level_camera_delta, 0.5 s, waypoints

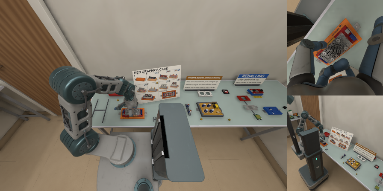R -94 676 384, 1 100 1, -1 -1 100, 72, tips 0 -46 157, 127 0 135, 0 45 158, 23 0 99. Base. Head -90 52. Camera 747, 0 79 62, 100 0 0

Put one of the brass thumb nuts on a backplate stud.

R500479501500500500501t500500500i500500500m500501500r500500500 B501500500 E502500
